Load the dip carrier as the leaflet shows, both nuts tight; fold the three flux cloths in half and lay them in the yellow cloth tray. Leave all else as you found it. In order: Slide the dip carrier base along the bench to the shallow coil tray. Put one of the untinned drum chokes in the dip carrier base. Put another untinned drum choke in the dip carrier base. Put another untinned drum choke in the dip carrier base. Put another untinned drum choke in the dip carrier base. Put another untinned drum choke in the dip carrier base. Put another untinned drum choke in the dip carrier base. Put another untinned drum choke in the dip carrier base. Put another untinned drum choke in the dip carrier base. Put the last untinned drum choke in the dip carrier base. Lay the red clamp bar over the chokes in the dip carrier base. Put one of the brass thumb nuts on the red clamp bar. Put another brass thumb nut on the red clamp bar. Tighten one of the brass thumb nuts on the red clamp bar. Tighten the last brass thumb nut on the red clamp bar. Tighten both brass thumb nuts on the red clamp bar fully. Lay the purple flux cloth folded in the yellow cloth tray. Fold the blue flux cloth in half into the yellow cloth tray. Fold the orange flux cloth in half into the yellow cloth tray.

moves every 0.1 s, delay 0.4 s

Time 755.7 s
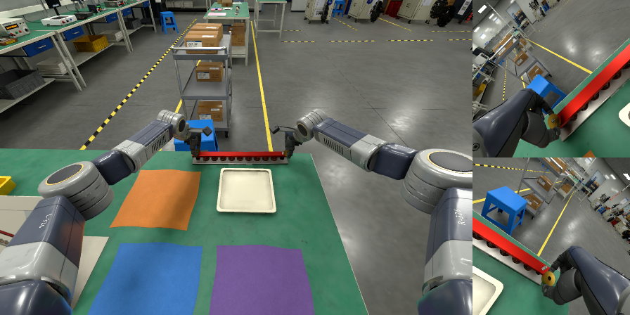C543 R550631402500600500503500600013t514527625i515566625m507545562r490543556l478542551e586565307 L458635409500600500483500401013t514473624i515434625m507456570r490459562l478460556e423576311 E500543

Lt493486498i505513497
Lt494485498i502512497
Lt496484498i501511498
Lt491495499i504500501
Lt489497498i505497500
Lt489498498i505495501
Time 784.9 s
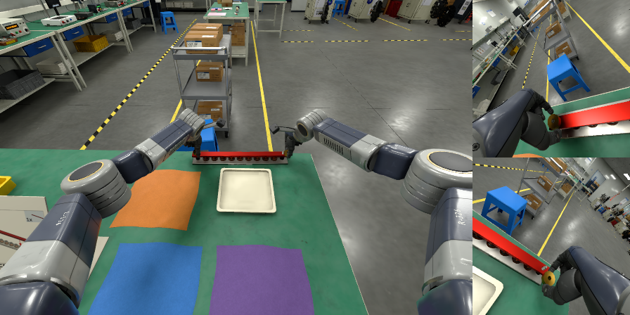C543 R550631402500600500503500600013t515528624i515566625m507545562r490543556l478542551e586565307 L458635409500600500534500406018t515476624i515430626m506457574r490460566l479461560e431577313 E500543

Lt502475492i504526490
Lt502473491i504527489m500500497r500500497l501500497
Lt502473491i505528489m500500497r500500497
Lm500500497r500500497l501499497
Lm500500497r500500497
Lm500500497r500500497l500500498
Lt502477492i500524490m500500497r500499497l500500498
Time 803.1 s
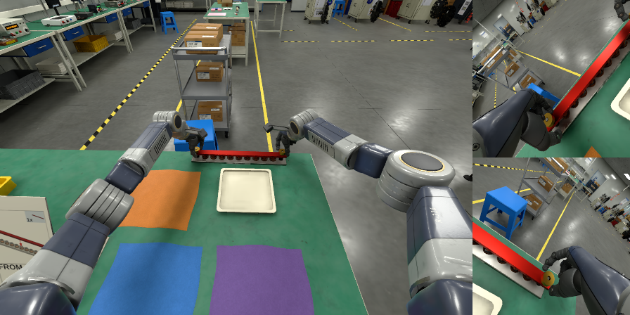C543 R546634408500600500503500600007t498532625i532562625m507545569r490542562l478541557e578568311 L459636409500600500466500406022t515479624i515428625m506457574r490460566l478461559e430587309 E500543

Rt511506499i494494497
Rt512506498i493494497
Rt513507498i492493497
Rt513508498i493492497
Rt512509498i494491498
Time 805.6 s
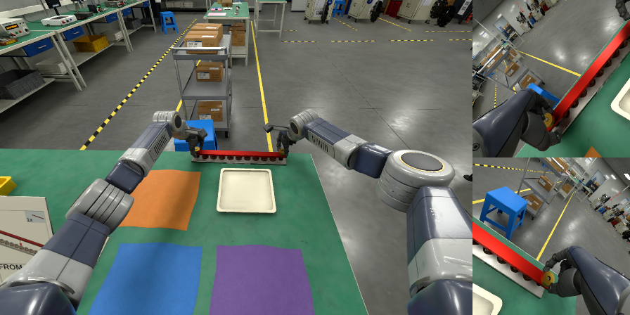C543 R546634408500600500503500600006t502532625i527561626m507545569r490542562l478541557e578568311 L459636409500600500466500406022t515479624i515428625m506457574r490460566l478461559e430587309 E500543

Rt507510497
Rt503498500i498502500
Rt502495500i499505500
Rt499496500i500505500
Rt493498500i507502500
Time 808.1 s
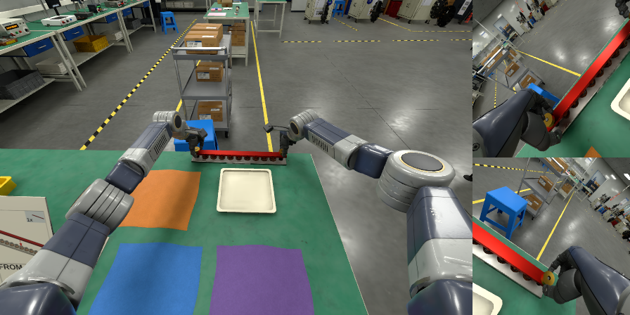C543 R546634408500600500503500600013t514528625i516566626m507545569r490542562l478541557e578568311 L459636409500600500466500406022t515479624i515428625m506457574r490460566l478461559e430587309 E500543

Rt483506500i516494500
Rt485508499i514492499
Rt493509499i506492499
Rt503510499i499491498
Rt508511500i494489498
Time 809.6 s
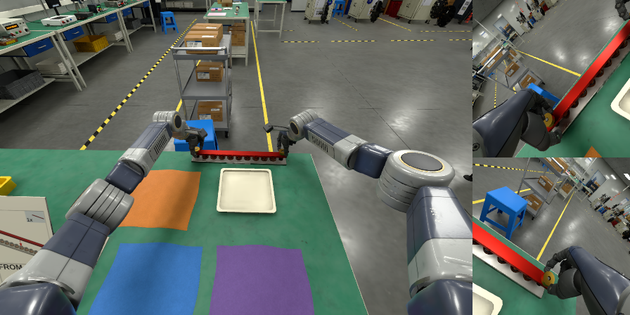C543 R546634408500600500503500600008t503531625i525563626m507545569r490542562l478541557e578568311 L459636409500600500466500406022t515479624i515428625m506457574r490460566l478461559e430587309 E500543

Rt503498500i498502500
Rt502496500i498504500
Rt498497500i501503500
Rt491499500i508501500
Rt484504500i514496500
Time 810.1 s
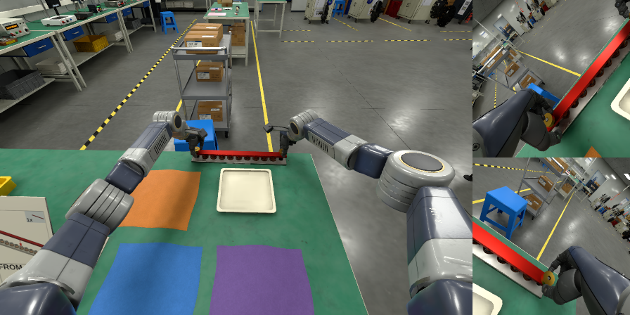C543 R546635408500600500503500600014t515527625i516567625m507545569r490542562l478541557e578569311 L459636409500600500466500406022t515479624i515428625m506457574r490460566l478461559e430587309 E500543

Rt484508500i516492500
Rt490509499i510492499
Rt499510500i501491499
Rt506510500i495490498
Rt508510500i493490498
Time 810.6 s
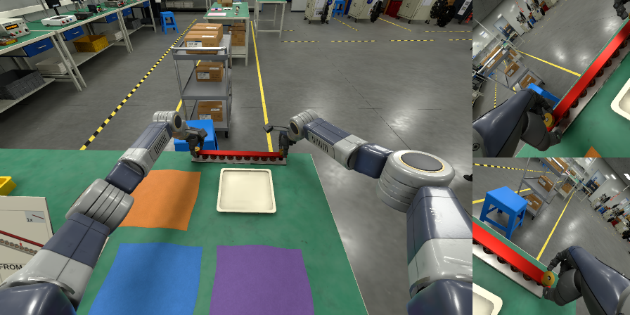C543 R546634408500600500503500600018t507524625i523569626m507545569r490542562l478541557e578568311 L459636409500600500466500406022t515479624i515428625m506457574r490460566l478461559e430587309 E500543

Rt509506500i495493498
Rt509505500i495493498
Rt510505499i494494497
Rt511505498i493494497
Rt512506498i493494497
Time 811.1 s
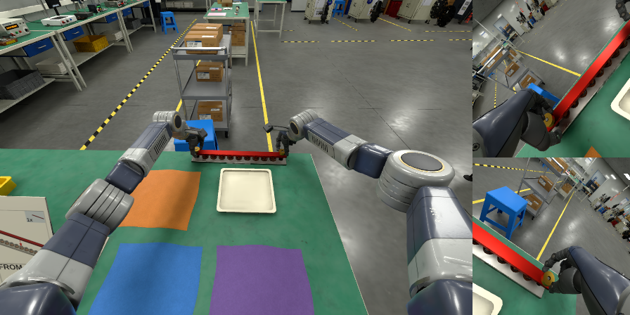C543 R546634408500600500503500600003t500534625i530560625m507545569r490542562l478541557e578568311 L459636409500600500466500406022t515479624i515428625m506457574r490460566l478461559e430587309 E500543

Rt513507498i493493497
Rt512509498i493492498
Rt511510497
hold
Rt504499500i498501500
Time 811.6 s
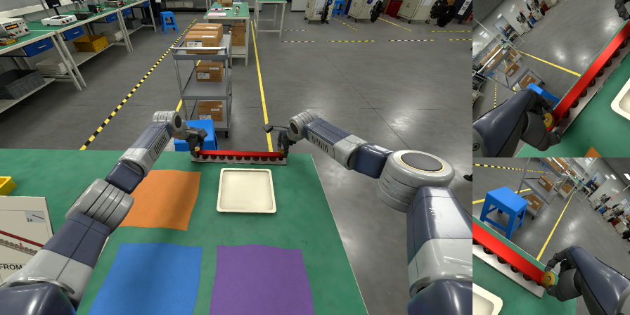C543 R546634408500600500503500600010t505530625i524564626m507545569r490542562l478541557e578569311 L459636409500600500466500406022t515479624i515428625m506457574r490460566l478461559e430587309 E500543

Rt502496500i498504500
Rt500496500i499504499
Rt494498499i505502499
Rt486502500i512498500
Rt483506500i516494500
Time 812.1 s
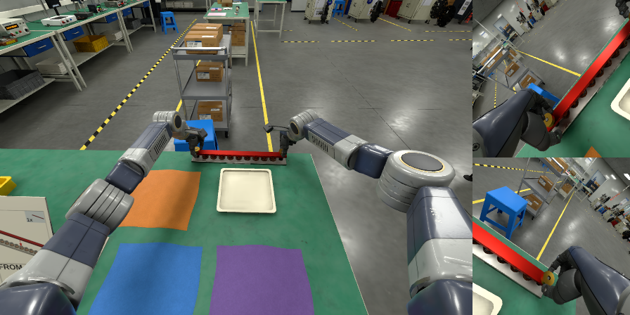C543 R546634408500600500503500600014t515527625i516567626m507545569r490542562l478541557e578569311 L459636409500600500466500406022t515479624i515428625m506457574r490460566l478461559e430587309 E500543

Rt487509500i512492500
Rt496509499i505492499
Rt504510500i497490499
Rt508511500i494489498
Rt509506500i494492498
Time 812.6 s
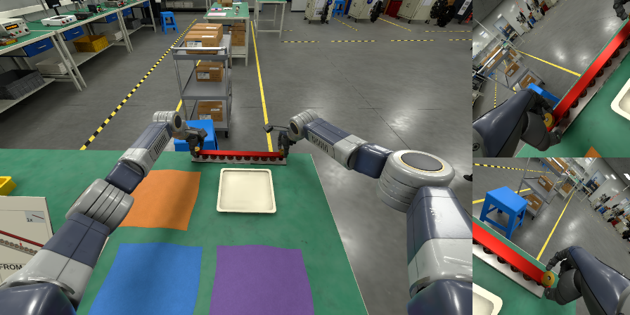C543 R546634408500600500503500600016t503526625i526568626m507545569r490542562l478541557e578568311 L459636409500600500466500406022t515479624i515428625m506457574r490460566l478461559e430587309 E500543

Rt509506500
Rt510505499i495494497
Rt511505499i494494497
Rt512505498i493494497
Rt512506498i492493497
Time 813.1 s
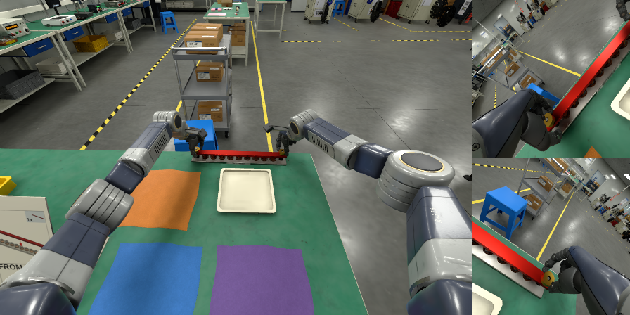C543 R546634408500600500503500600003t500534625i530560626m507545569r490542562l478541557e578568311 L459636409500600500466500406022t515479624i515428625m506457574r490460566l478461559e430587309 E500543

Rt512508498i492492497
Rt511509497i493491497
Rt510511497
Rt505500500i498500500
Rt503498500i500503500
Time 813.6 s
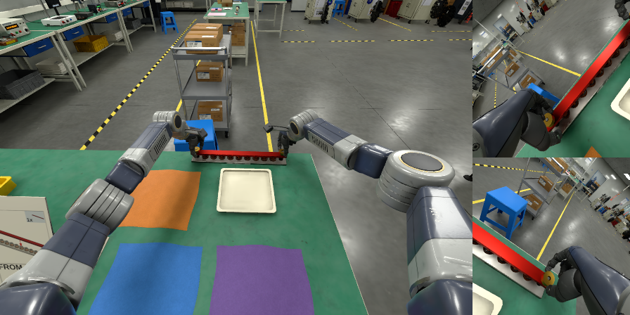C543 R546634408500600500503500600011t506529625i523565626m507545569r490542562l478541557e578568311 L459636409500600500466500406022t515479624i515428625m506457574r490460566l478461559e430587309 E500543

Rt501496500i499504500
R499499499t497497500i503503500
Rt489500500i509500500
Rt484505500i515495500
Rt485509499i515492499
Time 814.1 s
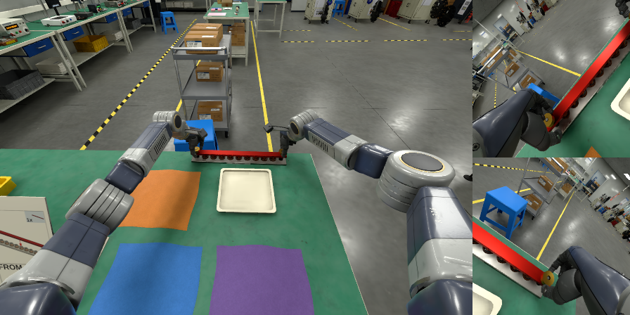C543 R546634408500600500503500600016t515526625i515568626m507545569r490542562l478541557e578569311 L459636409500600500466500406022t515479624i515428625m506457574r490460566l478461559e430587309 E500543

Rt492509499i508492499
Rt501510500i500491499
Rt507510500i495490499
Rt508510500i494490498
Rt509506500i494493498
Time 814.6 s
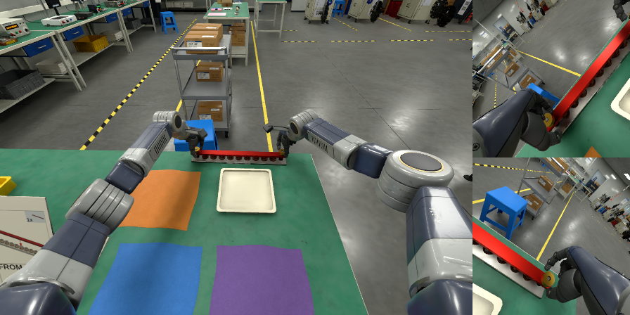C543 R546634408500600500503500600013t500527625i529566626m507545569r490542562l478541557e578569311 L459636409500600500466500406022t515479624i515428625m506457574r490460566l478461559e430587309 E500543

Rt509506499
Rt511506499i494494497
Rt512506499i493494497
Rt512507498i492494497
Rt512508498i492493497
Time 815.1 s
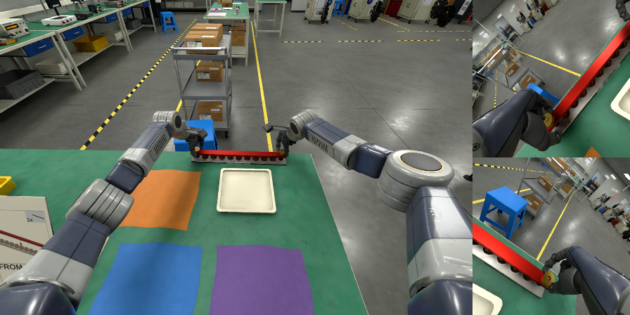C543 R546634408500600500503500600004t500533625i530560626m507545569r490542562l478541557e578569311 L459636409500600500466500406022t515479624i515428625m506457574r490460566l478461559e430587309 E500543

Rt511509497i493491497
Rt510510497
Ri499490498
Rt503498500i499502500
Rt501496500i499505500
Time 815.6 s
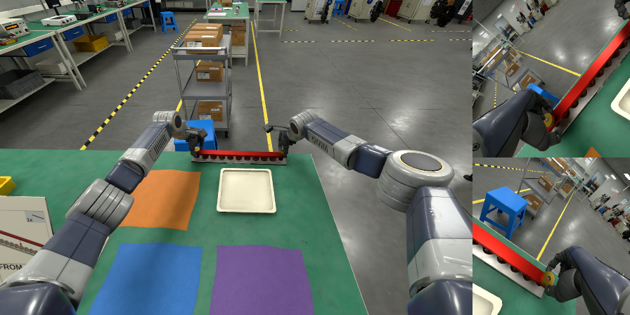C543 R546635408500600500503500600012t509528625i520565626m507545569r490542562l478541557e578569311 L459636409500600500466500406022t515479624i515428625m506457574r490460566l478461559e430587309 E500543

R499499498t499496500i500504500
Rt492498500i506502500
Rt485503500i513497500
Rt483507500i516493500
Rt489509499i512492499
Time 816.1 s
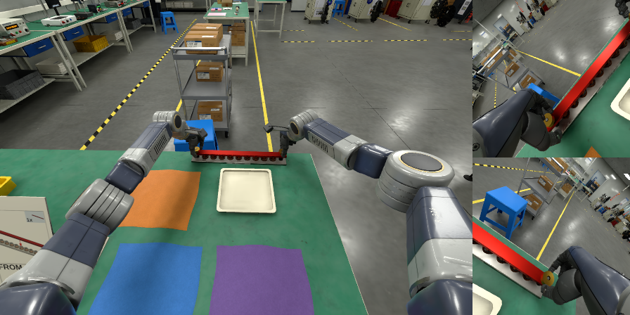C543 R546635408500600500503500600016t516526625i515568626m507545569r490542562l478541557e578569311 L459636409500600500466500406022t515479624i515428625m506457574r490460566l478461559e430587309 E500543

Rt498510499i503491499
Rt505511499i496490498
Rt508510500i493490498
Rt509506500i495493498
Rt509505500i495494498
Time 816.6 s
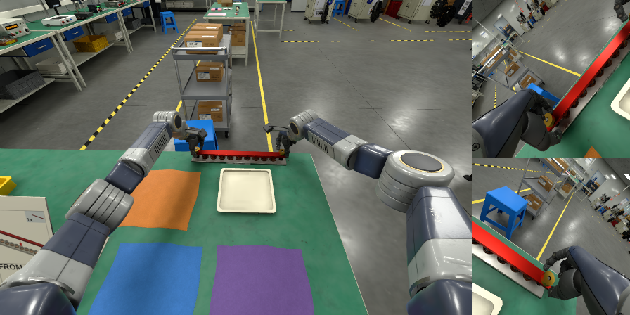C543 R546635408500600500503500600010t498529625i531564626m507545569r490542562l478541557e578569311 L459636409500600500466500406022t515479624i515428625m506457574r490460566l478461559e430587309 E500543

Rt510504500i495494498
Rt510505499i493495498
Rt511505498i493494497
Rt512506498i493494497
Rt512508498i493493497
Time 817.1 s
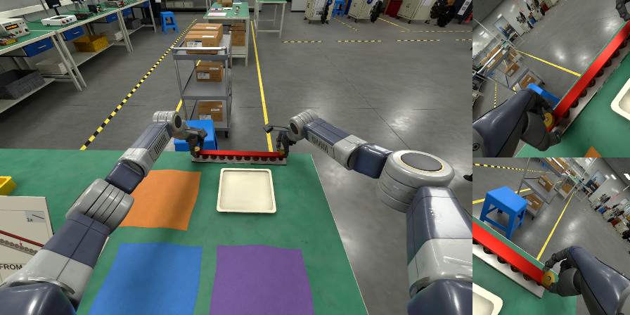C543 R546635408500600500503500600003t501534625i529560625m507545569r490542562l478541557e578569311 L459636409500600500466500406022t515479624i515428625m506457574r490460566l478461559e430587309 E500543

Rt511509498
Rt509510497i497491498
Rt504499499i498501500
Rt502496499i498504500
Rt501496500i499505500
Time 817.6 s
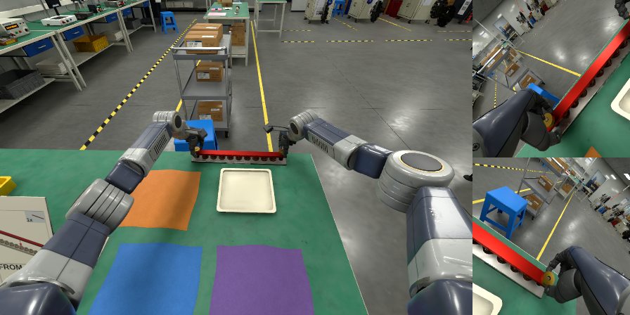C543 R546635408500600500503500600011t510528625i520565626m507545569r490542562l478541557e578569311 L459636409500600500466500406022t515479624i515428625m506457574r490460566l478461559e430587309 E500543

Rt495497500i503503500
Rt488501500i511499500
Rt483506500i515494500
Rt485508500i514492500
Rt493509500i506492499
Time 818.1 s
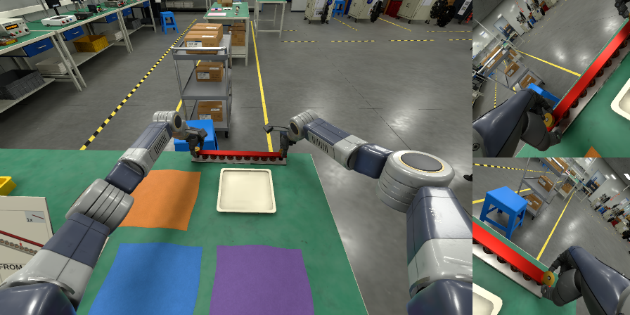C543 R546635408500600500503500600017t516525625i515569626m507545569r490542562l478541557e578569311 L459636409500600500466500406022t515479624i515428625m506457574r490460566l478461559e430587309 E500543

Rt503510500i499491499
Rt508511500i494489498
Rt510507500
Ri495493498
Rt509505499i494494497
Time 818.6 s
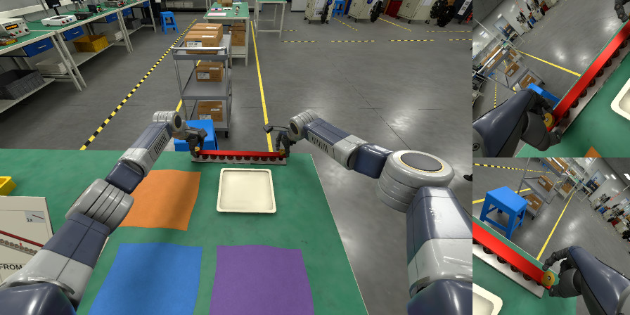C543 R546635408500600500503500600008t497530625i532563626m507545569r490542562l478541557e578569311 L459636409500600500466500406022t515479624i515428625m506457574r490460566l478461559e430587309 E500543

Rt510505499i494494497
Rt511505499i493494497
Rt512506498i493494497
Rt513507498i493493497
Rt512509497i493492497
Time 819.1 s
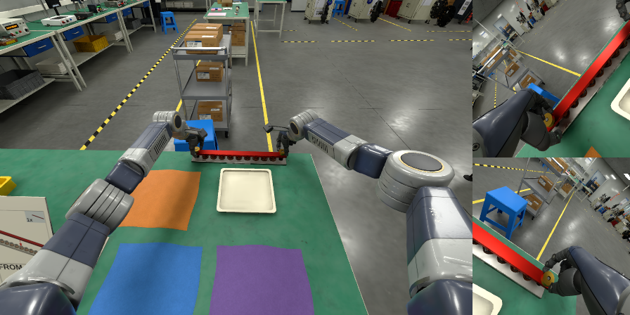C543 R546635408500600500503500600004t501534625i528561626m507545569r490542562l478541557e578569311 L459636409500600500466500406022t515479624i515428625m506457574r490460566l478461559e430587309 E500543

Rt510510497
Rt506500500i497500500
Rt504498500i499503500
Rt502496500i499504500
Rt497497500i501503500
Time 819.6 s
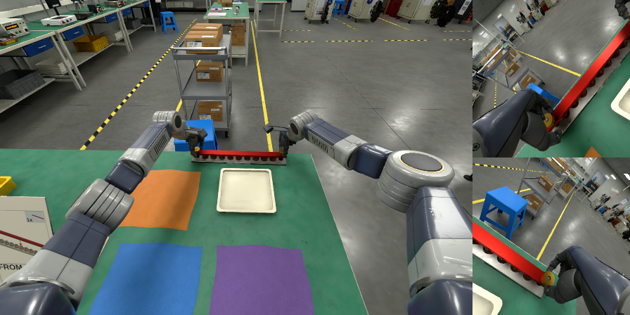C543 R546635408500600500503500600013t511528625i518566625m507545569r490542562l478541557e578569311 L459636409500600500466500406022t515479624i515428625m506457574r490460566l478461559e430587309 E500543

Rt490499500i508501500
Rt484504500i514496500
Rt484508500i516492500
Rt490509499i509492499
Rt499510499i501491499
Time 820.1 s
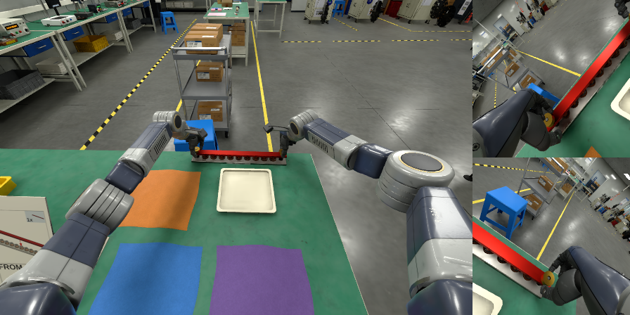C543 R546635408500600500503500600019t516524625i515570625m507545569r490542562l478541557e578569311 L459636409500600500466500406022t515479624i515428625m506457574r490460566l478461559e430587309 E500543

Rt506511499i495490498
Rt509510500i494490498
Rt509506500i495493498
Rt509505500i495493498
Rt510505499i494494497
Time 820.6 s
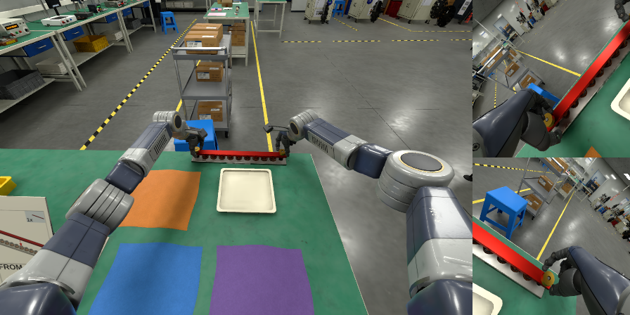C543 R546635408500600500503500600006t498532625i531561625m507545569r490542562l478541557e578569311 L459636409500600500466500406022t515479624i515428625m506457574r490460566l478461559e430587309 E500543

Rt511505499i493494497
Rt512506498i492494497
Rt513507498i493493497
Rt512509497i493492497
Rt511510497
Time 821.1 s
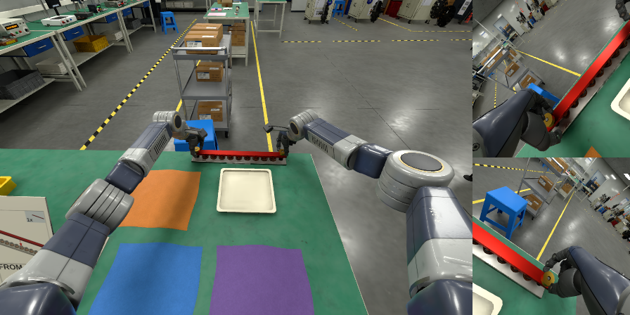C543 R546635408500600500503500600005t501533625i528561626m507545569r490542562l478541557e578569311 L459636409500600500466500406022t515479624i515428625m506457574r490460566l478461559e430587309 E500543

Rt509511498
Rt504499500i498501500
Rt503496500i499504500
Rt501496500i499504500
Rt495498500i505502500
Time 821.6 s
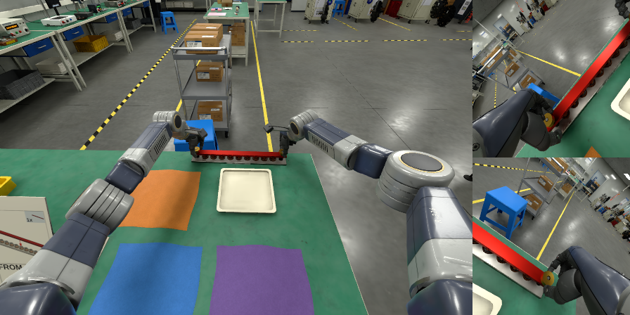C543 R547635408500600500503500600013t512528625i516566625m507545569r490542562l478541557e578569311 L459636409500600500466500406022t515479624i515428625m506457574r490460566l478461559e430587309 E500543

Rt487502500i512498500
Rt483507500i516494500
Rt487509500i513492500
Rt495510499i505491499
Rt504511499i497490498
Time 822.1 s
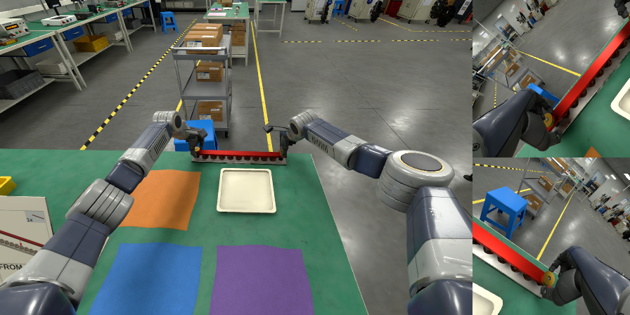C543 R546635408500600500503500600019t515523625i516570625m507545569r490542562l478541557e578569311 L459636409500600500466500406022t515479624i515428625m506457574r490460566l478461559e430587309 E500543

Rt508511500i493489498
Rt509506500i494492498
Rt510505500i495493498
Ri495494497
Rt511506499i494494497
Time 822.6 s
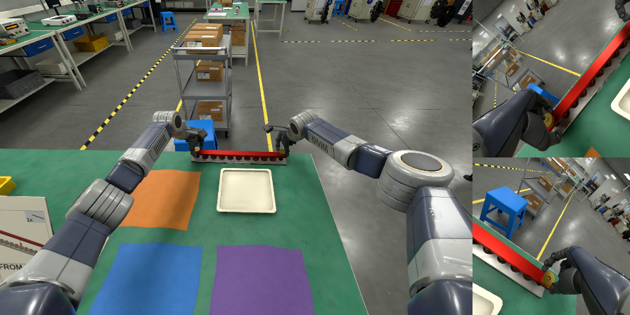C543 R546635408500600500503500600003t498534625i531560625m507545569r490542562l478541557e578569311 L459636409500600500466500406022t515479624i515428625m506457574r490460566l478461559e430587309 E500543

Rt511506498i493494497
Rt511507497i492493497
Rt511508497i492492497
Rt511509497i494491497
Ri497491498
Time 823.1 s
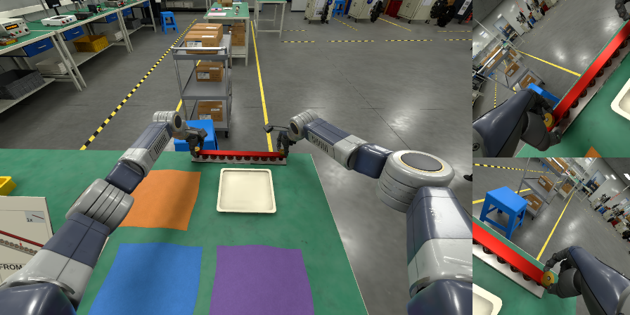C543 R546635408500600500503500600007t503532625i527562625m507545569r490542562l478541557e578569311 L459636409500600500466500406022t515479624i515428625m506457574r490460566l478461559e430587309 E500543

Rt504500500i498501500
Rt502497500i499504500
Rt501495500i499504500
Rt497497500i502503500
R500500499t489500500i509500500
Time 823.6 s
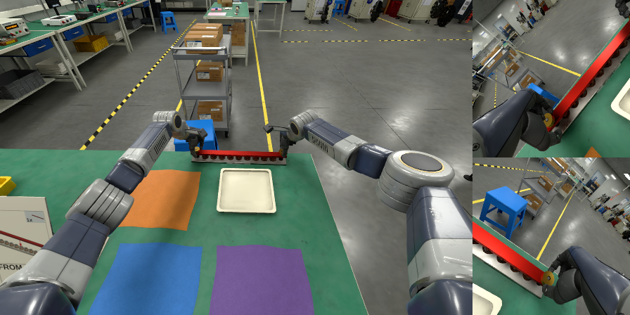C543 R547635408500600500503500600013t515528625i516566625m507545569r490542562l478541557e578569310 L459636409500600500466500406022t515479624i515428625m506457574r490460566l478461559e430587309 E500543

Rt484505500i515495500
Rt484508500i515492500
Rt492509500i508492500
Rt501510500i500491499
Rt507511500i494490498
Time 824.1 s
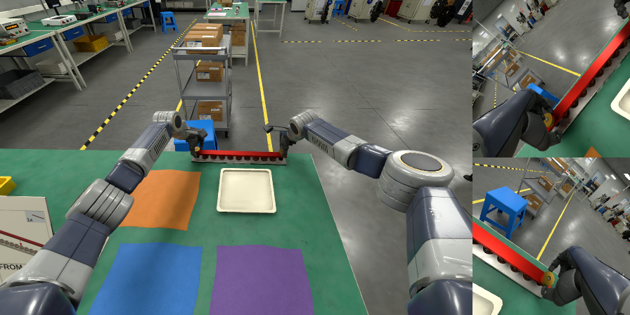C543 R546635408500600500503500600019t512524625i518570626m507545569r490542562l478541557e578569311 L459636409500600500466500406022t515479624i515428625m506457574r490460566l478461559e430587309 E500543

Rt508510499i494490497
Rt509506500i495494498
Rt509505500i495494498
Rt510504499i494495497
Rt511505498i494495497
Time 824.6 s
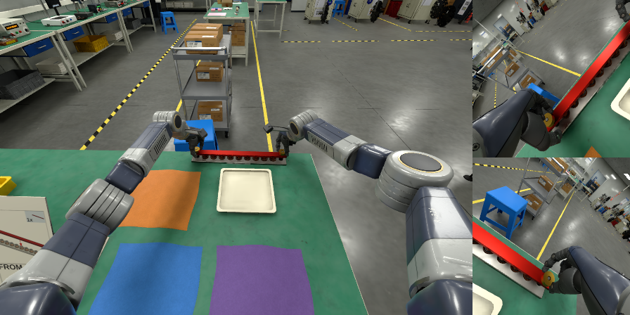C543 R546635408500600500503500600003t499534625i530559625m507545569r490542562l478541557e578569311 L459636409500600500466500406022t515479624i515428625m506457574r490460566l478461559e430587309 E500543

Rt512506498i493494497
Rt512507498i493493498
Rt511508498i493492498
Rt510510498
Rt508511497
